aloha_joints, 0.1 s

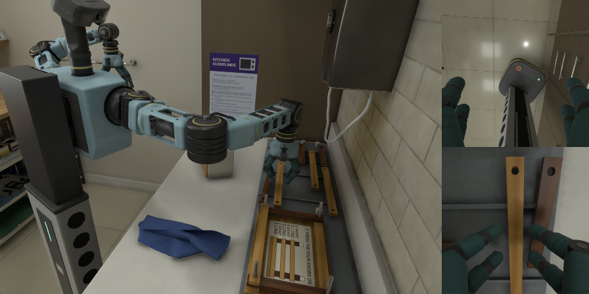R joints 81 101 -82 97 -88 89 60, 347 -562 65, 0 0 -100, -43 90 0, 30, tips 19 -23 131, 19 24 131, -19 23 131, -19 -23 131. L joints 128 74 -95 129 -62 107 -3, 322 260 222, 0 0 -100, 48 -88 0, 112, tips 19 66 131, 19 -66 131, -19 -66 131, -19 66 131. Torso joints 692. Base. Camera -402 -896 563, 71 55 -45, 62 -79 2
[2.230, 1.299, -1.665, 2.255, -1.075, 1.870, -0.048, 1.00, 0.019, 0.066, 0.131, 0.019, -0.066, 0.131, -0.019, -0.066, 0.131, -0.019, 0.066, 0.131, 1.414, 1.769, -1.424, 1.694, -1.543, 1.558, 1.051, 0.27, 0.019, -0.023, 0.131, 0.019, 0.024, 0.131, -0.019, 0.023, 0.131, -0.019, -0.023, 0.131, 0.692, 0.000, 0.000, 0.000]

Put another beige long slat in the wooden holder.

[2.232, 1.301, -1.663, 2.258, -1.073, 1.871, -0.047, 1.00, 0.019, 0.066, 0.131, 0.019, -0.066, 0.131, -0.019, -0.066, 0.131, -0.019, 0.066, 0.131, 1.391, 1.675, -1.432, 1.651, -1.558, 1.524, 1.103, 0.27, 0.019, -0.022, 0.131, 0.019, 0.023, 0.131, -0.019, 0.023, 0.131, -0.019, -0.023, 0.131, 0.692, 0.000, 0.000, 0.000]
